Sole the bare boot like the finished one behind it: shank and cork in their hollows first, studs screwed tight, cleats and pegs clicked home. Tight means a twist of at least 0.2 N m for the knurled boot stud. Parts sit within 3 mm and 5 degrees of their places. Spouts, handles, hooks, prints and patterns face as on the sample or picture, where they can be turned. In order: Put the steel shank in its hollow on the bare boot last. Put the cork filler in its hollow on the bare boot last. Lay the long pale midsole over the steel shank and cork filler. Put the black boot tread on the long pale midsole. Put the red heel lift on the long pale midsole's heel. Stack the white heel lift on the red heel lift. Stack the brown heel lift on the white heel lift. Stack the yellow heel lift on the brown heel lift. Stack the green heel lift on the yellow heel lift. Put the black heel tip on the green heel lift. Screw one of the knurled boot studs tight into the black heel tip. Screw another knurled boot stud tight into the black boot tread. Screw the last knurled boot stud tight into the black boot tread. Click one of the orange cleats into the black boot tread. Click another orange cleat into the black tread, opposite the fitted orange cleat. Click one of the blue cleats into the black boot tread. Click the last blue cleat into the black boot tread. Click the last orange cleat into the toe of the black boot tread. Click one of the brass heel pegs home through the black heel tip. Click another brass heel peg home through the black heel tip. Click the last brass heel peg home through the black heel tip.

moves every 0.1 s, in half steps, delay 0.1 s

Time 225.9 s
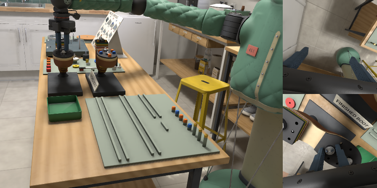C522 R415576559499600500591501459033e499528654 L601537366500600500456500590110e727496376

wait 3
R501498501
hold
R500498500
hold
hold
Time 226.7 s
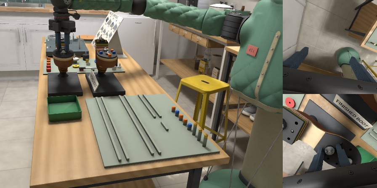C522 R415577558500600500591500459033e499528654 L601537366500600500456500590110e727496376

hold
R502498504500466500500e494498486
R502498504500432500500
R501498501500408500500
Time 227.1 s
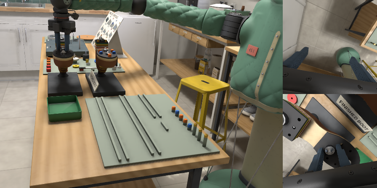C522 R415577558500600500597500474033e499528654 L601537366500600500456500590110e727495376

R501498501500394500500
R501498501500390500500
R502498504500386500500e494502486
R502498504500388500500
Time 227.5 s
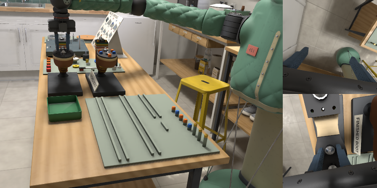C522 R415577558500600500588500548033e499529654 L601537366500600500456500590110e727495376

R503494503500388500500
R501498501500388500500
R501498501500388500500
R500498503499388501500e495504490
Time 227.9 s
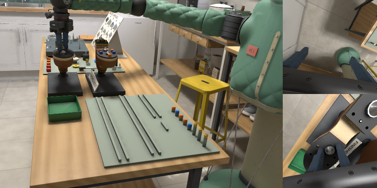C522 R415577558500600500525500597033e499530654 L601537366500600500456500590110e727496376

R500498503499388501500
R502498504500388500500
R503498503500386500500
R501498501500388500500e494504486
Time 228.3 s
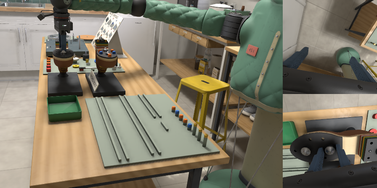C522 R415577558500600500446500584033e499531654 L601537366500600500456500590110e727496376

R501498501500390500500
R501496501500388500500
R502498504500386500500
R500498503500390500500e495504487
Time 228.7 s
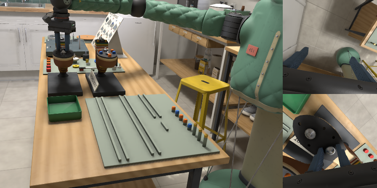C522 R415577558500600500402500519033e498531654 L601537366500600500456500590110e727495376

R500498503500390500500
R501496501500388500500
R501496501500386500500
R503498503500388500500e495506490
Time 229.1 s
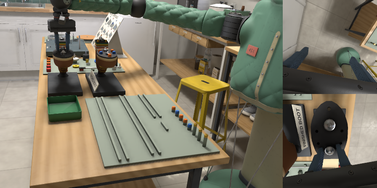C522 R415577558500600500418500442033e498532654 L601537366500600500456500590110e727496376

R502498504499388499500
R500498503499390499500
R501500501500390500500e495506487
R501498501500400500500
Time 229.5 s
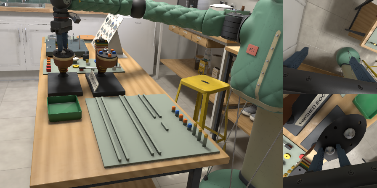C522 R415577558500600500485500401033e498533654 L601537366500600500456500590110e727495376

R503496503500414500480
R503498503500448500500
R500498503499482501500
hold
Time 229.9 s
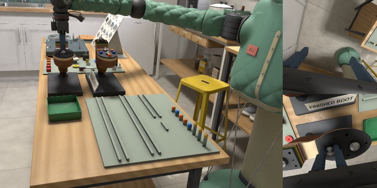C522 R415577558500600500535500406022e498533654 L601537366500600500456500590110e727495376

R501498501500500500500
hold
hold
R501498501500534500500
R501498501500570500500e497496489
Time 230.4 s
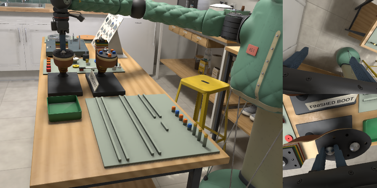C522 R415577558500600500534500406022e498533654 L600537366500600500456500590110e727495376

R501498501500596500500
R501498501500604500500
R501498501500612500500
R500498503500614500500
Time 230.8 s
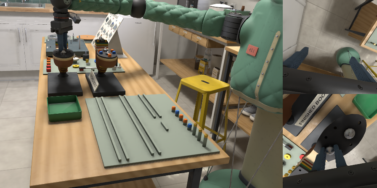C522 R415577558500600500455500410022e498533654 L601537366500600500456500590110e727495376

R500498503500612500500e495496487
R500498503500610500500
R500498503500612500500
R501498501500612500500
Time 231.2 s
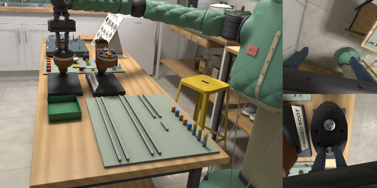C522 R415577558500600500404500471022e498532654 L601537366500600500456500590110e727495376

R501498501500612500500e497498489
R503498503500610500500
R503498503500610500500
R503498503499612499500
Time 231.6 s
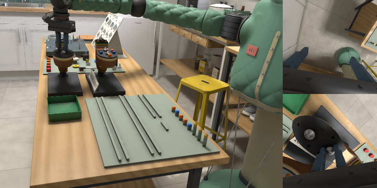C522 R415577558500600500413500549022e498531654 L600537366500600500456500590110e727495376

R503498503499614499500e495496487
R503498503500614500500
R503498503500612500500
R503498503499612499500
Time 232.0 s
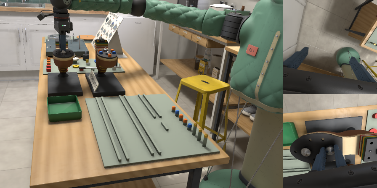C522 R415577558500600500467500594022e499530654 L601537366500600500456500590110e727496376

R503498503499612499500
R503498503500612500500e495498487
R504498501500612500500
R504498501500612500500
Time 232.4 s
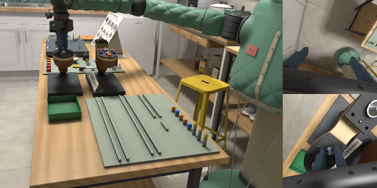C522 R415577559500600500554500584022e499530654 L601537366500600500456500590110e727495376

R503498500499614499500e495498487
R503498500499612499500
R503498500499612499500
R503498500500610500500
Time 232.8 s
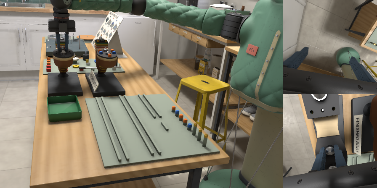C522 R415577559500600500596500528022e499529654 L601537366500600500456500590110e727495376

R501498501500600500500e497498489
R501498501499588499511
R501498501499552499500
R501498501500520500500
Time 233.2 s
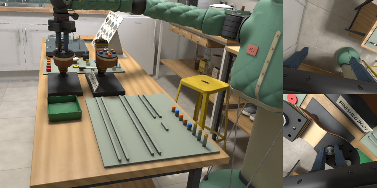C522 R415577559500600500592500462022e499528654 L601537366500600500456500590110e727495376

hold
hold
hold
hold
R501498501499466501500
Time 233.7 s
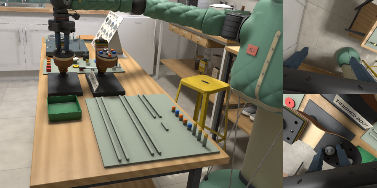C522 R415577558500600500591500459033e499528654 L601537366500600500456500590110e727495376

R501498501500430500500
R500498503500406500500e495504487
R500498503500394500500
R503496503500390500500
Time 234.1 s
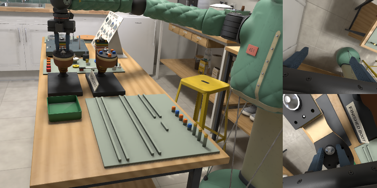C522 R415577558500600500598500519033e499529654 L601537366500600500456500590110e727496376

R503496503500388500500
R502498504500386500500e494502486
R500498503500388500500
R501496501500388500500
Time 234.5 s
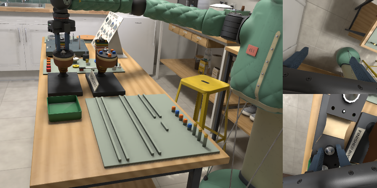C522 R415577559500600500562500579033e499529654 L601537366500600500456500590110e727496376

R501498501500388500500
R501498501499388501500
R501498501499386501500e495506490
R502498504500386500500
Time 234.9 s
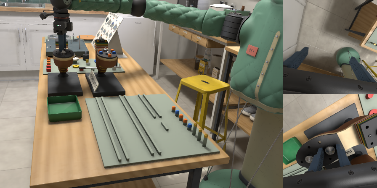C522 R415577558500600500486500599033e499531654 L601537366500600500456500590110e727496376

R502498504500386500500
R501498501500390500500
R501498501500390500500e494504486
R500496503500388500500
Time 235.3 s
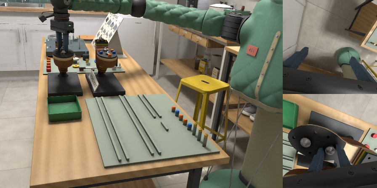C522 R415577558500600500418500558033e498532654 L601537366500600500456500590110e727496376

R500496503500386500500
R501498501500388500500
R503498503500388500500e494502486
R502498504500388500500
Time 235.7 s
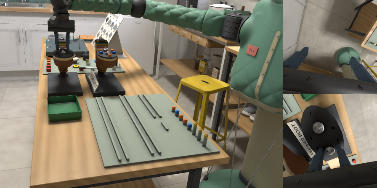C522 R415577558500600500405500470033e498532654 L601537366500600500456500590110e727496376

R502498504500386500500
R501498501500386500500
R501498501500388500500e494504486
R501498501499390499500
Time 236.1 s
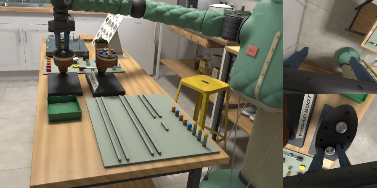C522 R415577558500600500448500414033e498533654 L601537366500600500456500590110e727496376

R500496503500390500500
R502498504500398500500
R503498503500414500480
R501500501500450500500e495500487
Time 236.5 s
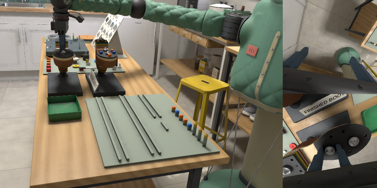C522 R415577558500600500521500402033e498533654 L601537366500600500456500590110e727496376

R501498501500480500500
hold
hold
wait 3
R501496501500534500500
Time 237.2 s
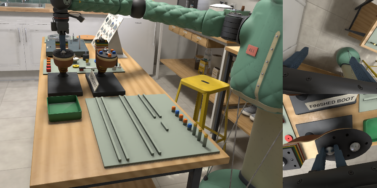C522 R415577558500600500535500406022e498533654 L600537366500600500456500590110e727496376

R501496501500570500500
R501496501500594500500
R501496501500606500500e497496489
R501496501500612500500
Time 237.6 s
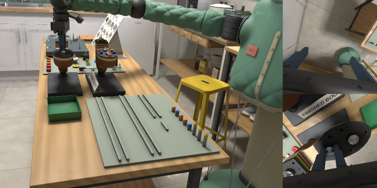C522 R415577558500600500485500401022e498533654 L601537366500600500456500590110e727496376

R501496501500614500500
R501496501500614500500
R501496501500612500500
R501496501500612500500e497498489
